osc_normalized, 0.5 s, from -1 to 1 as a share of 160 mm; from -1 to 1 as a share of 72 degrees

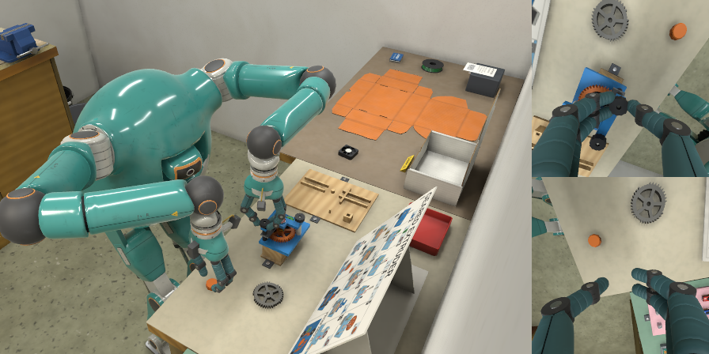R 461 -242 979, -1 0 -100, 100 -6 -1, 29, tips 0 -24 145, 12 22 146, -12 23 146. L 443 -35 972, 0 0 -100, -86 -50 0, 16, tips 0 17 146, 12 -15 146, -12 -17 147. Base. Camera 937 -682 1783, -46 62 -64, 80 61 1

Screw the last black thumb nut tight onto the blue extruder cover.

[0.000, 0.000, 0.000, 0.000, 0.000, 0.000, 0.53, 0.000, 0.000, 0.000, 0.000, 0.000, 0.000, 0.000, 0.000, 0.000, 0.000, 0.015, 0.001, -0.001, 0.007, -0.800, 0.99, 0.000, 0.014, 0.006, 0.000, -0.018, 0.006, 0.000, -0.012, 0.006, 0.000, 0.000, 0.000]
